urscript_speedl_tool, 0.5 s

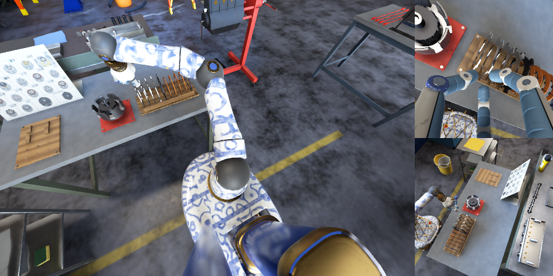R -365 456 551, -24 86 45, 90 1 44, 20, tips 0 -18 147, 15 9 147, -16 9 147. Base. Camera 688, 0 88 47, 100 0 0

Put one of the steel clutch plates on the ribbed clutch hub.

speedl(in_tool([-0.012, 0.003, 0.104, 0.00, 0.00, 0.00]), a=5)
rq_move(219)
set_thumb([0.000, 0.000, 0.000])
set_index([0.000, 0.000, 0.000])
set_middle([0.000, 0.000, 0.000])
set_base([0.000, 0.000, 0.000])
